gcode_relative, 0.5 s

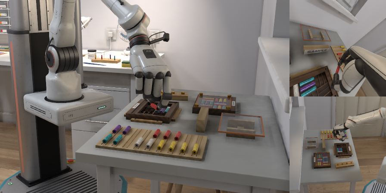R 641 -35 57, 0 -1 -100, 93 -37 1, 21, tips 24 37 155, 24 95 157, 9 64 90, -14 61 80, -31 59 73. Base. Camera 1339 -787 377, -68 68 -27, 71 71 1

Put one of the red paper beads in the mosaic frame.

G91 G1 X-34.3 Y58.6 Z0.4 A-0.2 B0.1 C21.1 S5.3
